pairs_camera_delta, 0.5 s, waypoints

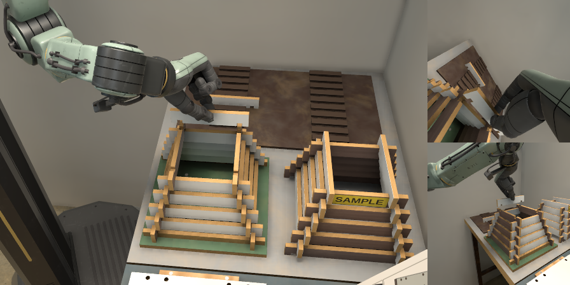R -12 -63 877, 53 58 62, 17 -78 60, 0, tips 19 45 148, 22 68 150, 8 54 76, -13 51 67. Base. Camera 818, -2 -69 -73

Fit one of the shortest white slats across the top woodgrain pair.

position x=-1 y=+4 z=+3 rotation rx=-0.3 ry=-0.4 rz=+0.4 thumb thumb_x=+2 thumb_y=+8 thumb_z=-2 index index_x=+2 index_y=-9 index_z=-3 middle middle_x=+0 middle_y=+0 middle_z=+0 ring ring_x=+0 ring_y=+0 ring_z=+0 | base forward=+0 left=+0 turn_left=+0.0
